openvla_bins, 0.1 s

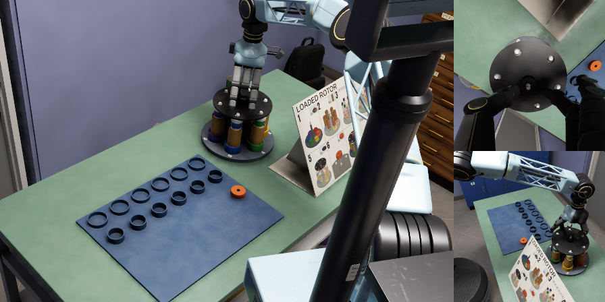R 58 -200 1761, -11 79 61, -11 60 -79, 40, tips 0 -31 175, 30 99 175, 0 32 177, -30 99 175. Camera 2007, 10 -78 -62

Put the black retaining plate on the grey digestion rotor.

128 134 113 128 134 133 103 128 126 128 128 129 127 128 130 128 128 129 127
